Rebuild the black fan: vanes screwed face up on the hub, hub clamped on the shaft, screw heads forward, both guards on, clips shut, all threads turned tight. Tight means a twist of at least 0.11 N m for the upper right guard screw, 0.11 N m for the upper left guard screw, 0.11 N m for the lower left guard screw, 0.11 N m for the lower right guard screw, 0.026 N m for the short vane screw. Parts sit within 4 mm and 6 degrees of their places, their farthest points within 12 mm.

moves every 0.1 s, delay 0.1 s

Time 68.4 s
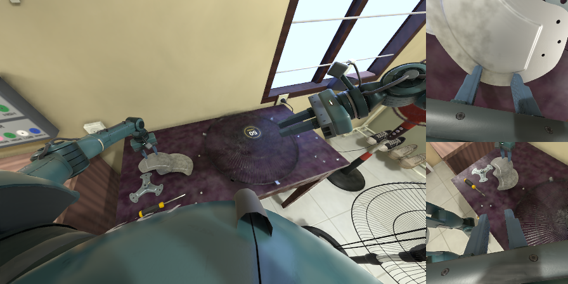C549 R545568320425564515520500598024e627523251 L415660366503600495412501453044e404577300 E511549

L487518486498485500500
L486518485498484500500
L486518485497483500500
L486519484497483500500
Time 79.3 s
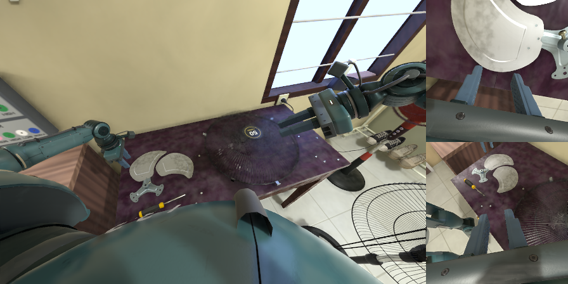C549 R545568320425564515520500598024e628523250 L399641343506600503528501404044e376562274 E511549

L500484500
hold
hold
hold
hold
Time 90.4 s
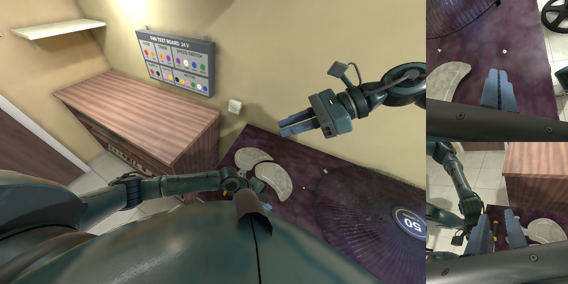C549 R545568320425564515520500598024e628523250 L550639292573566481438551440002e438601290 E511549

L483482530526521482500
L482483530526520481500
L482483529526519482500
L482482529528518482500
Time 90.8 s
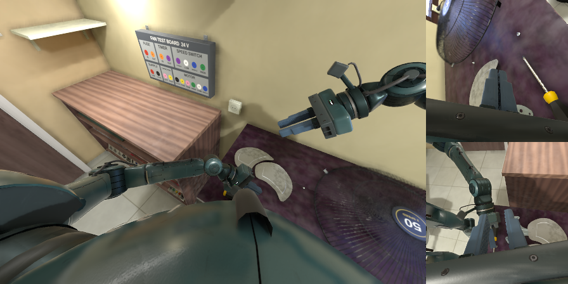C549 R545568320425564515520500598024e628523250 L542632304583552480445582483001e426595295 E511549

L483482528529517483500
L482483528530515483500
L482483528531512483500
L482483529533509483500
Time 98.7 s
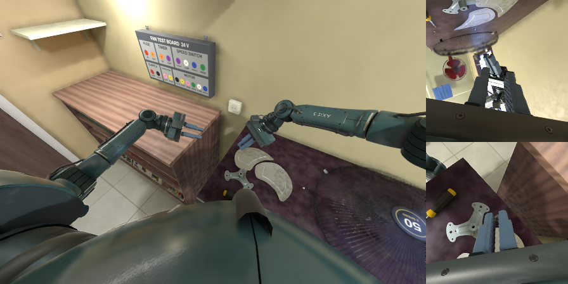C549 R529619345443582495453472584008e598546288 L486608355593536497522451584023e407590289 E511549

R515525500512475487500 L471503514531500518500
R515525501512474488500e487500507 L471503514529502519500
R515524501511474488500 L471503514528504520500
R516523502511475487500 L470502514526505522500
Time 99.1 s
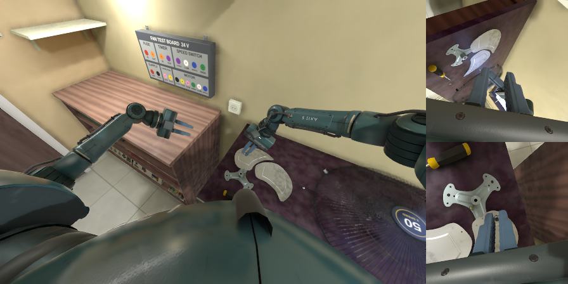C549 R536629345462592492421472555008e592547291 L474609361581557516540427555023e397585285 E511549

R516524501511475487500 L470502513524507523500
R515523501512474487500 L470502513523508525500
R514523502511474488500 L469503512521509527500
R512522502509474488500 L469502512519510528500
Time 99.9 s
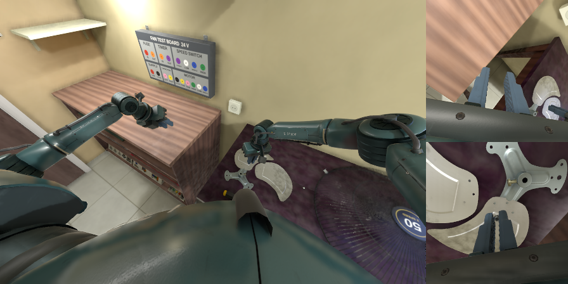C549 R545649346498600500402498478008e583551294 L448611372533582547594465495023e387572285 E511549

R501514500 L475499511514509524500
R500505500500498500500 L481499508511507518500
L489499504507504510500
L496500501
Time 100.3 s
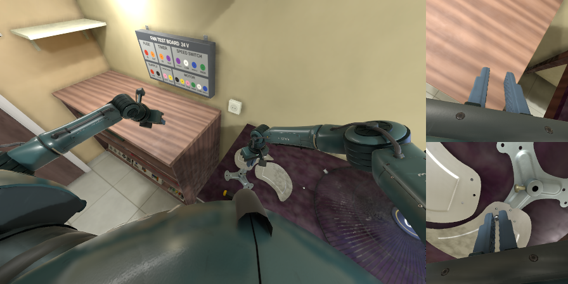C549 R546654346500600500405500469008e580556295 L438610376513579560598499480023e385569285 E511549

hold
hold
hold
R501504498
R501508497
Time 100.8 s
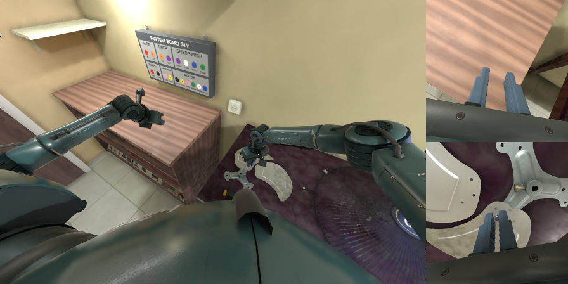C549 R546654346500600500405500469008e580556295 L438610376512579560598500480023e385569284 E511549

R501511497
R501510498
R501506498
hold
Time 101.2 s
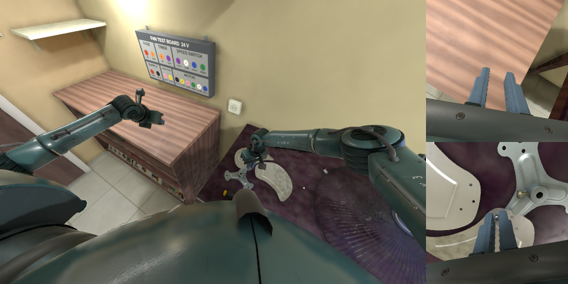C549 R546658345500600500405500469008e579558294 L438610376512579560598500480023e385569284 E511549

hold
R500501501
R500503501
R499503501
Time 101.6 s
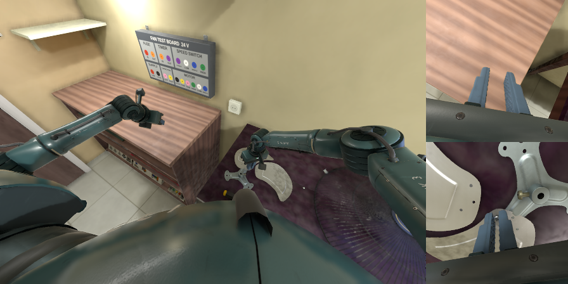C549 R546658345500600500405500469008e579558294 L438610377513579560598500480023e385569284 E511549

R499503501500504500500
R499502500500522500500
R499501499500543500500e497496502
R499501499500553500500
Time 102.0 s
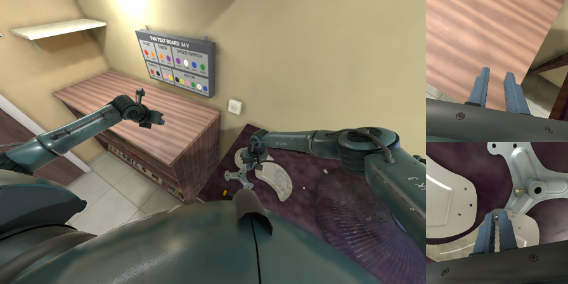C549 R546659345500600500400500490008e578559294 L438610377513579560598500480023e385569284 E511549

R500501500500555500500e500502500
R500500501500556500500
R500500501500553500500
R500501500500534500500
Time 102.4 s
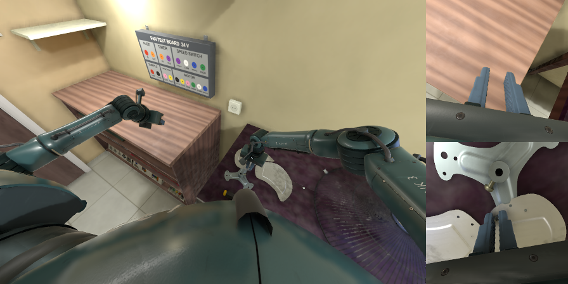C549 R546659345500600501424500565008e578559294 L438610376512579560598500480023e385569284 E511549

hold
hold
hold
R501500501
R503500501
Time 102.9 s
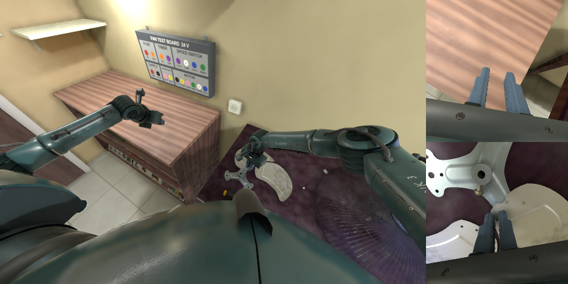C549 R546659345500600501438500579008e578559295 L438610377513579560598500480023e385569284 E511549

R504501502
R503501502
R502501501
hold
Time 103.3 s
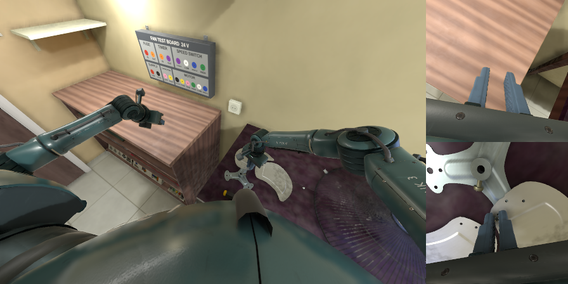C549 R547659346500600501438500579008e578559294 L438610377513579560598500480023e385569284 E511549

hold
R501496500
R501492500499501500500
R500489500
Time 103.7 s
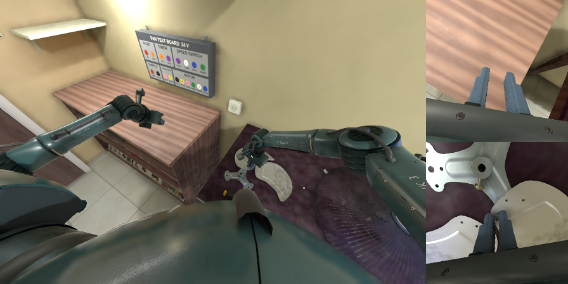C549 R547658346500600501438500579008e578559294 L438610376512579560598500480023e385569284 E511549

R499489500
R500489500
R500490500
R500494500
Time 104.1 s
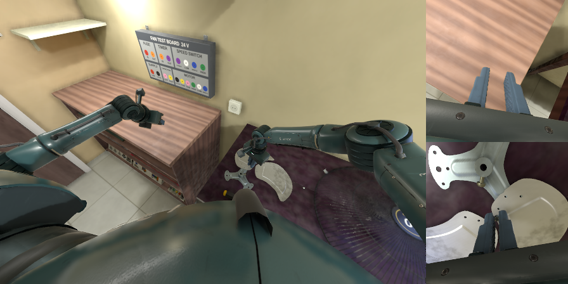C549 R547654346500600500439500579008e580555295 L438610377513579560598500480023e385569284 E511549

hold
R500500500
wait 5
R498505500
R497511500
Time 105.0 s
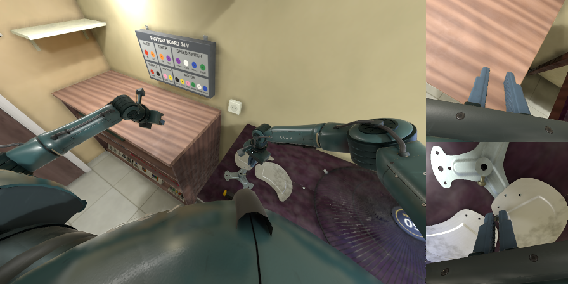C549 R547652346500600500439500579008e581554295 L438610377512579560598500480023e385569284 E511549

R496514499
R496512500
R497507500
hold
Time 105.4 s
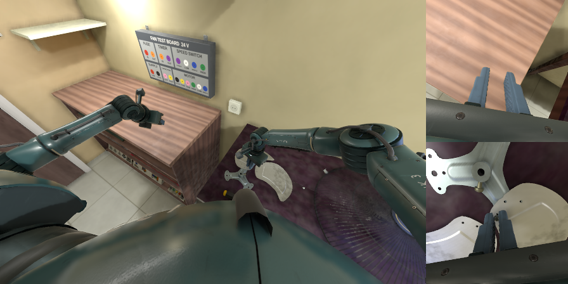C549 R546657345500600500439500579008e578558295 L438610376512579560598500480023e385569284 E511549

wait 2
R501501500
R502502500
R501503500
R500503501500503500500
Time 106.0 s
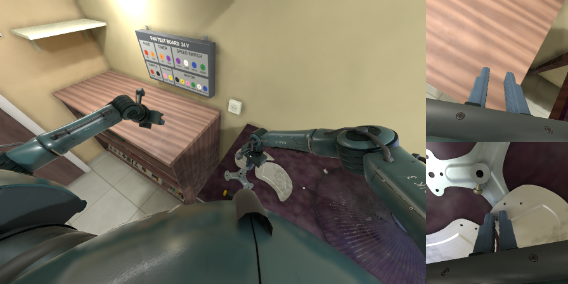C549 R546658345500600500439500579008e578559295 L438610377513579560598500480023e385569284 E511549

R499502501500522500500
R500501500500543500500
R500501500500553500500
R501501501500556500500
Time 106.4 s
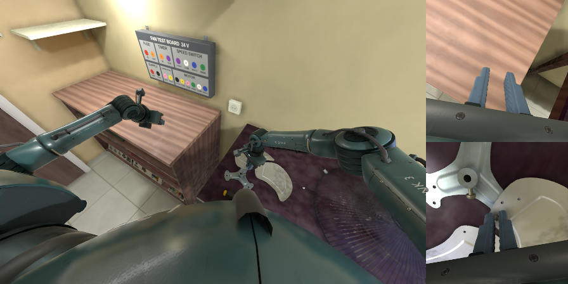C549 R546659346500600500466500594008e577559295 L438610377513579560598500480023e385569284 E511549

R500500501500556500500
R500500501500552500500
R499501500500533500500
R500500500500513500500
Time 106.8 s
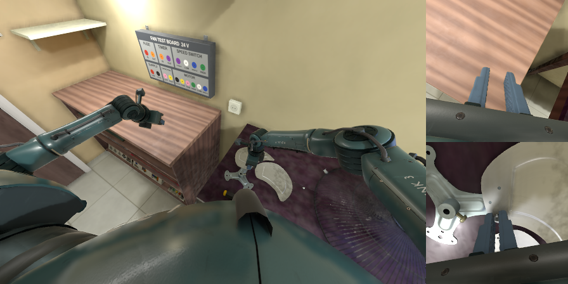C549 R546659346500600500543500590008e577559295 L438610377512579560598500480023e385569284 E511549

hold
hold
R502501499
R503501498
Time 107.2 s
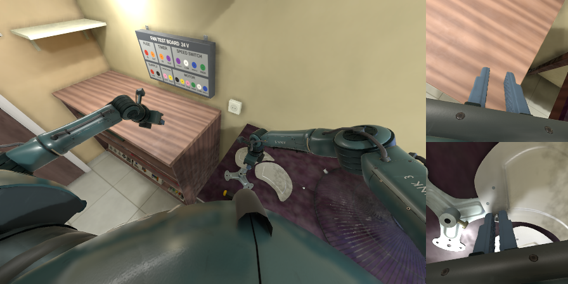C549 R546659346500600500553500585008e577559295 L438610376513579560598500480023e385569284 E511549

hold
R501500499
hold
hold
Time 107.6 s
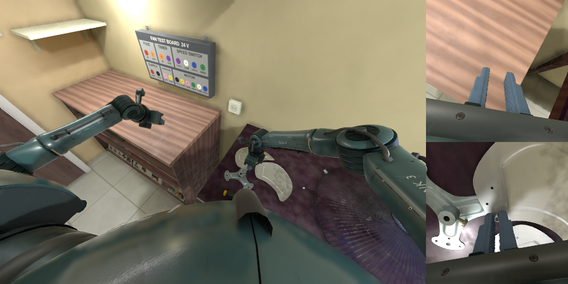C549 R547659345500600500553500585008e578558295 L438610377513579560598500480023e385569284 E511549

hold
R500499500
R500497500
R500495500
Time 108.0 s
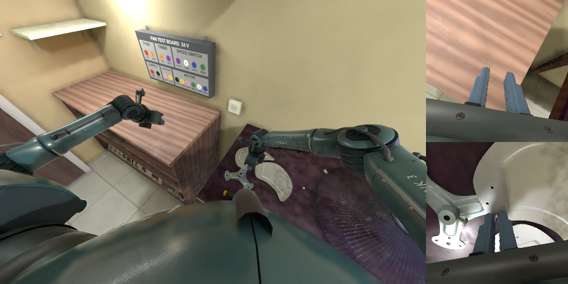C549 R547659345500600500553500585008e578558295 L438610376513579560598500480023e385569284 E511549

R500496500500496500500
R500498500500478500500
R500500500500458500500
R500500500500448500500
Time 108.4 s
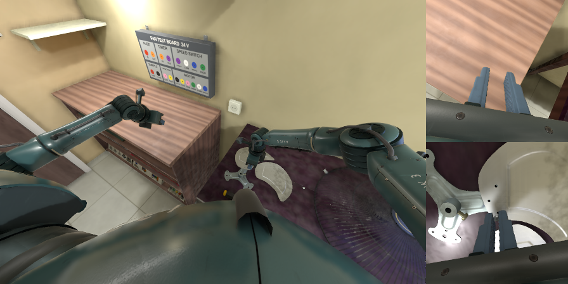C549 R547657345500600500534500594008e578557295 L438610377513579560598500480023e385569284 E511549

R500500500500446500500
R500500500500446500500
R500500500500445500500
R500500500500445500500
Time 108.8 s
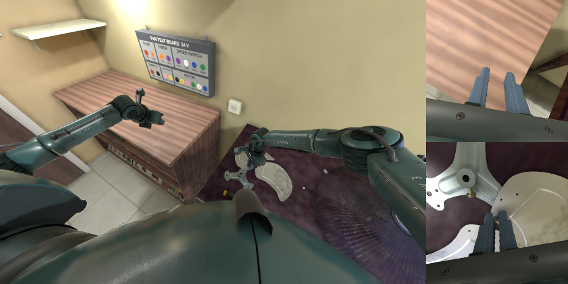C549 R547657345500600500458500591008e579559294 L438610377513579560598500480023e385569284 E511549

R500500500500446500500
R500500500500446500500
R500500500500445500500
R500500500500445500500
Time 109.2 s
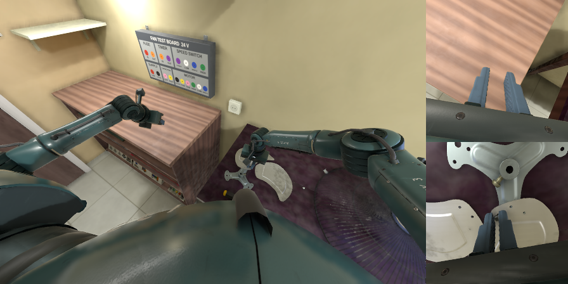C549 R547657345500600500406500533008e580560294 L438610377513579560598500480023e385569284 E511549

R500500500500449500500
R500500500500468500500
R500500500500487500500
Re499497501
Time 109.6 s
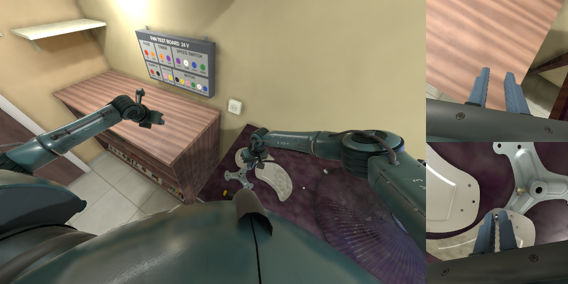C549 R547657345500600500403500476008e580560293 L438610377513579560598500480023e385569284 E511549

hold
hold
hold
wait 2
R500502501
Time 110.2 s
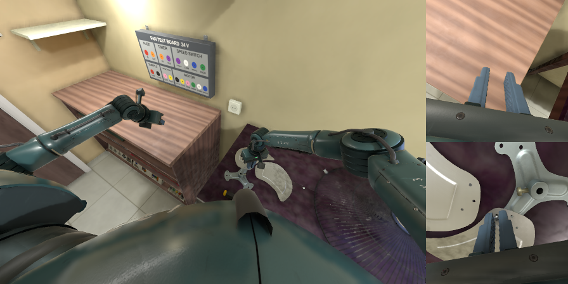C549 R547657345500600500403500475008e580560294 L438610377513579560598500480023e385569284 E511549

R501504501
hold
R500501500
hold
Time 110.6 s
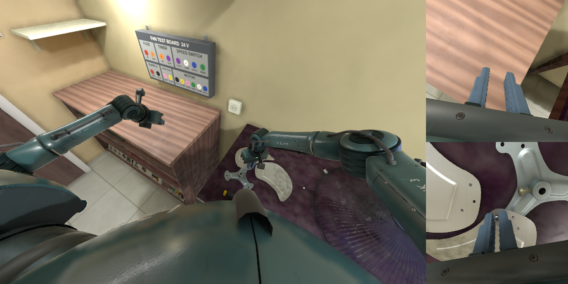C549 R547658346500600500403500475008e579561293 L438610377513579560598500480023e385569284 E511549

hold
R499501501
R499502501
R499503501
R500503500500504500500
R499502500500523500500
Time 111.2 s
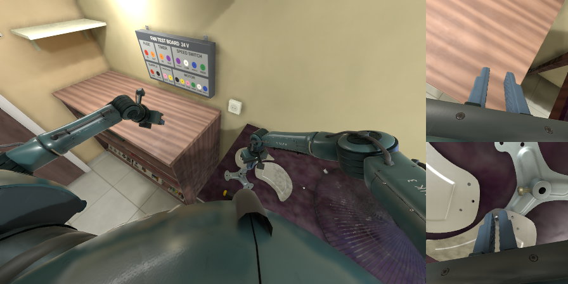C549 R547659346500600500403500475008e578561293 L438610377512579560598500480023e385569284 E511549

R499502500500543500500
R500502500500554500500
R501502500500556500500
R501502499500556500500
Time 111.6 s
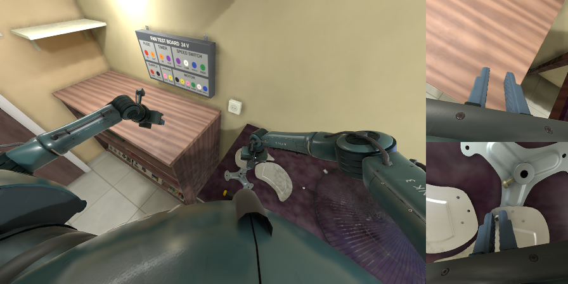C549 R546659346500600500403500526008e578561294 L438610377513579560598500480023e385569284 E511549

R500501500500553500504e498497502
R500499500500533500500
R500499500500513500500
hold
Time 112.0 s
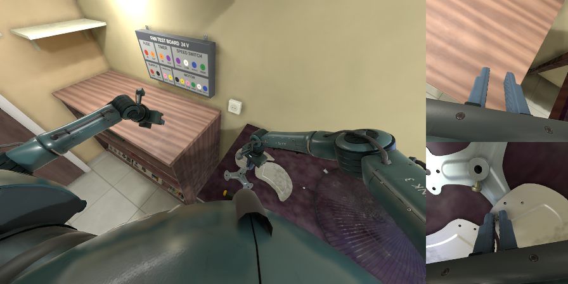C549 R546659346500600500442500582008e578560294 L438610376513579560598500480023e385568284 E511549

hold
hold
hold
R499501500500522500500
R499501500500544500500
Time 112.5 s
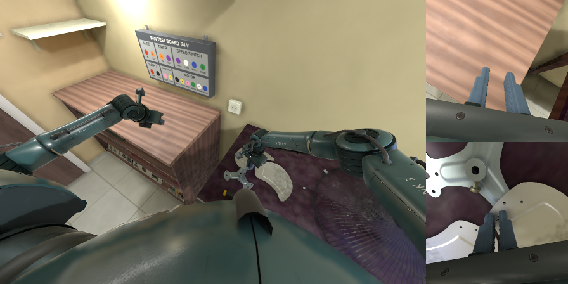C549 R547659346500600500446500584008e578560294 L438610376512579560598500480023e385568284 E511549

R499501500500553500500
R500501500500553500500
R500501500500553500500
R500501500500554500500
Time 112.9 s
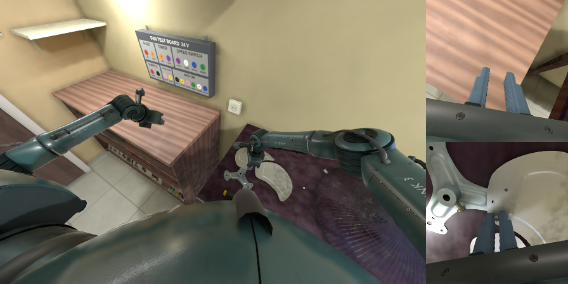C549 R546660346500600500520500598008e577560294 L438610377512579560598500480023e385568284 E511549

R500501500500554500500
R500501501500555500500e497496501
R500501501500554500500
R500501500500553500500e501503499
